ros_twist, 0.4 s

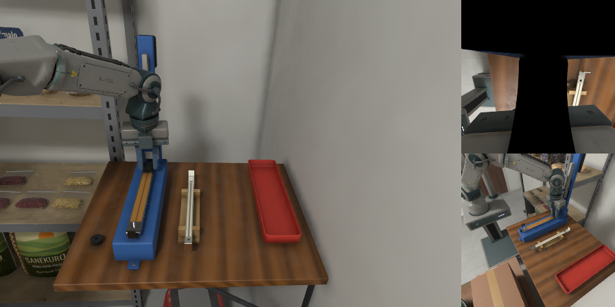R 517 414 91, -1 5 -100, 99 11 -1, 26. Base. Camera 636 -307 575, 12 84 -53, 99 -10 7

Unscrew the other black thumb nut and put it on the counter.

twist: {linear: {x: 0.003, y: 0.003, z: 0.000}, angular: {x: 0.01, y: 0.02, z: 1.54}}
gripper: {position: 0.018}
cmd_vel: {linear: {x: 0.000, y: 0.000}, angular: {z: 0.000}}
